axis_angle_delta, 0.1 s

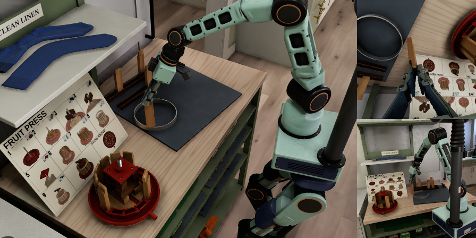R 570 93 197, 41 16 -90, -32 95 2, 7. Base. Camera 155 1094 1108, 21 -70 -68, -96 -28 0

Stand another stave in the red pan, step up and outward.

position: -1.5 4.8 0.0; rotation: -0.03 0.11 -0.99 9.1; gripper: 0.0
base: 0.0 0.0 0.0
